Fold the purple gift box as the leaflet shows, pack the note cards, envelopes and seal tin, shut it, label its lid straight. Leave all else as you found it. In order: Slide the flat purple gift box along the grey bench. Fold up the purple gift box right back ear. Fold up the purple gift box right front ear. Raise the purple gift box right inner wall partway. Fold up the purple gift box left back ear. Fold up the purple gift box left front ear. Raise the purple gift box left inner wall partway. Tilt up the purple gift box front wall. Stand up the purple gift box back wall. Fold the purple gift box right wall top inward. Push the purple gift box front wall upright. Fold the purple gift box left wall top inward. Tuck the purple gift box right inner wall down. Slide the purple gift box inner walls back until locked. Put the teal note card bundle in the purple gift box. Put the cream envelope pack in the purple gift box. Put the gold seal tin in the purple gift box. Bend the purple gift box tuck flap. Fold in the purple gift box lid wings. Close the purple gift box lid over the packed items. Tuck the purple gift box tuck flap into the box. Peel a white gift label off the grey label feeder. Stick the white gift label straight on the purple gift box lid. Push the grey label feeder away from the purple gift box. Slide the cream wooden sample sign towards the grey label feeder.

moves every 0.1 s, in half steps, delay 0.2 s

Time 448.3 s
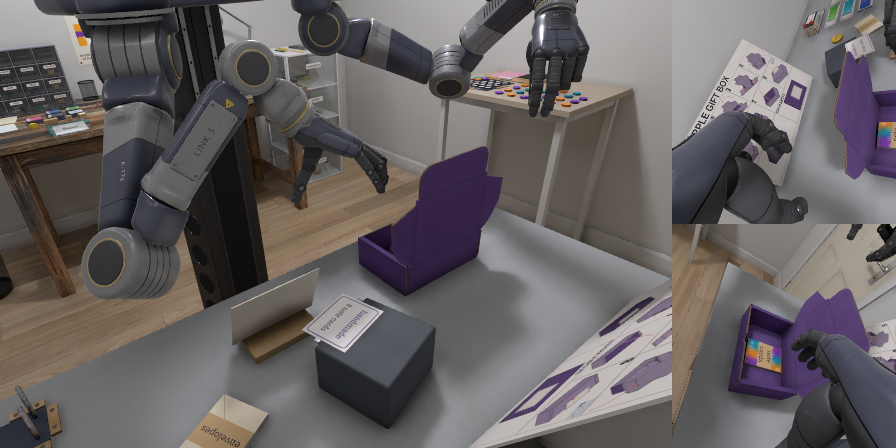C530 R497574407502600501596498527096t516469613i521625611m504623613r488619612l471613596e428578366 L579548424499600494524506597050t515486625i523421626m506421625r490460566l478461560e561548502

Rl499503496
Rr500501499 B499498501
B496492503
B491484507
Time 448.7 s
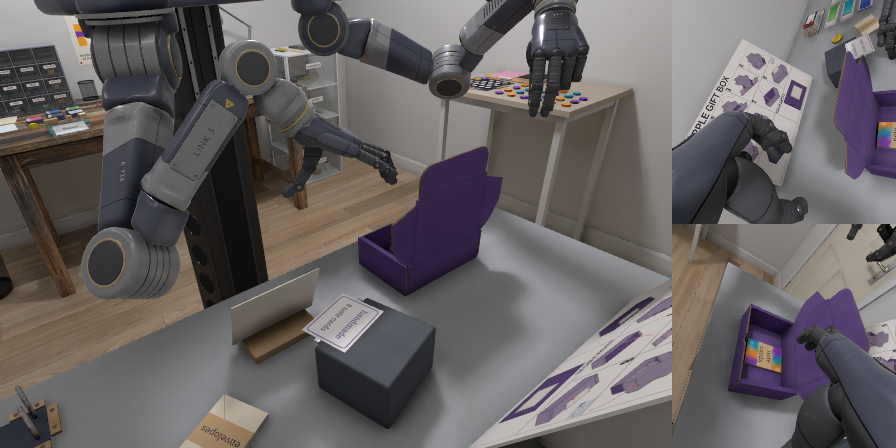C530 R497574407502600501596498527096t515464607i521630607m504630608r488630605l469624584e428578366 L579548424499600494524506597050t515486625i523421626m506421625r490460566l478461560e561548502

B486475511
B481466514
B477459516
B474453519
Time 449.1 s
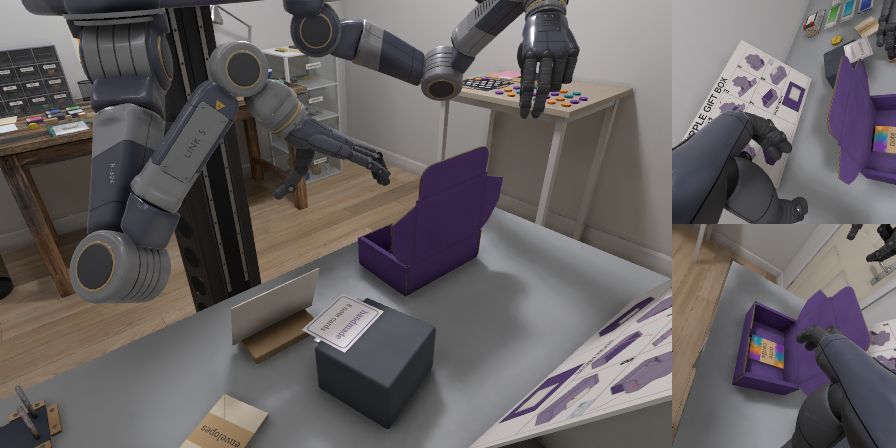C530 R492574405502600500596498529096t515464607i521630607m504630608r488631604l469625583e423579363 L574548425499600494522506597050t515486625i523421626m506421625r490460566l478461560e554548501

B473449522
B471445524
B469442524
B468440525
